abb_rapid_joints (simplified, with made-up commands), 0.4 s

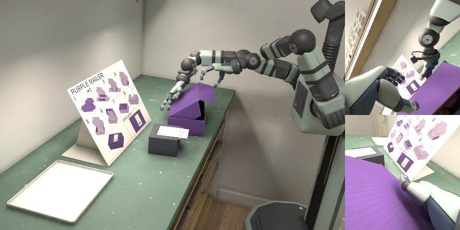R joints 109 -1 -11 31 -62 -37 51, 643 -46 68, -37 46 -81, 92 33 -23, 26, tips 49 71 62, 15 97 101, 3 124 91, -15 122 82. L joints 150 0 62 109 66 15 17, 529 -10 208, 50 1 -87, -87 -1 -50, 56, tips 13 -4 105, 18 -73 106, 3 -73 105, -10 -74 102. Torso joints 565. Base. Camera 644 1462 699, 2 -91 -41, -100 -5 7
T_ROB_R: MoveAbsJ [108.7,-0.9,-11.0,31.1,-62.4,-37.0,51.1], v10, fine, tool0;
T_ROB_R: g_MoveTo 26.4;
T_ROB_R: Set_thumb [49.3,71.3,62.1];
T_ROB_R: Set_index [15.4,96.9,100.6];
T_ROB_R: Set_middle [3.4,123.8,91.1];
T_ROB_R: Set_ring [-14.8,121.6,82.1];
T_ROB_L: MoveAbsJ [149.8,0.4,62.4,108.6,66.5,15.2,16.8], v10, fine, tool0;
T_ROB_L: g_MoveTo 56.1;
T_ROB_L: Set_thumb [12.7,-4.0,104.5];
T_ROB_L: Set_index [17.5,-72.7,105.5];
T_ROB_L: Set_middle [3.3,-72.7,105.1];
T_ROB_L: Set_ring [-10.4,-74.5,102.1];
Set_torso [564.8];
Set_base [0.0,0.0,0.0];

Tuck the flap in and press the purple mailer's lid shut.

T_ROB_R: MoveAbsJ [103.8,1.4,-0.7,22.5,-57.7,-47.4,48.5], v150, fine, tool0;
T_ROB_R: g_MoveTo 26.1;
T_ROB_R: Set_thumb [48.6,71.4,61.3];
T_ROB_R: Set_index [15.5,96.9,101.1];
T_ROB_R: Set_middle [3.4,122.9,91.2];
T_ROB_R: Set_ring [-14.6,121.0,82.5];
T_ROB_L: MoveAbsJ [146.7,-0.8,60.1,109.0,65.5,18.9,18.6], v80, fine, tool0;
T_ROB_L: g_MoveTo 56.2;
T_ROB_L: Set_thumb [12.9,-5.4,104.5];
T_ROB_L: Set_index [17.6,-73.7,105.5];
T_ROB_L: Set_middle [3.6,-74.2,105.1];
T_ROB_L: Set_ring [-10.4,-74.3,102.1];
Set_torso [563.9];
Set_base [0.1,-0.3,0.0];
